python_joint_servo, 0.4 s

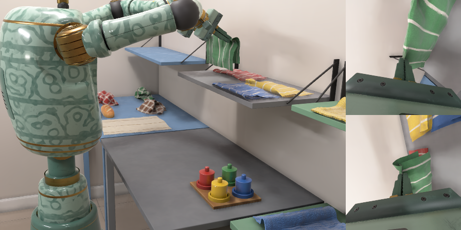R joints 111 22 -94 94 -157 92 143, 626 -77 1299, 85 -3 -53, -53 4 -85, 2. L joints 113 27 -97 96 75 -81 9, 632 93 1301, 85 -5 -52, -52 2 -86, 2. Torso joints 423. Base. Camera -147 -1399 1408, 37 89 -26, 92 -38 1
right.servo_j([1.940, 0.390, -1.637, 1.632, -2.746, 1.599, 2.497])
right.gripper.move(0.002)
left.servo_j([1.972, 0.474, -1.686, 1.668, 1.304, -1.418, 0.161])
left.gripper.move(0.002)
torso.move(0.423)
base.move(0.000, 0.000, 0.000)

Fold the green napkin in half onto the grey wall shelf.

right.servo_j([1.914, 0.376, -1.650, 1.586, -2.796, 1.537, 2.528])
right.gripper.move(0.000)
left.servo_j([1.938, 0.461, -1.688, 1.625, 1.200, -1.361, 0.155])
left.gripper.move(0.000)
